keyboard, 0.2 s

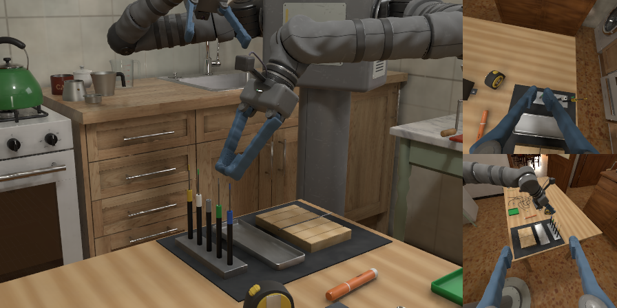R -30 80 1239, 23 61 -76, -91 -13 -39, 124. L -3 274 869, -48 81 -34, -58 0 82, 13. Camera 459, 0 27 96, 100 0 0

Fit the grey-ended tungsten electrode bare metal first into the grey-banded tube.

L> a5 f1 w6
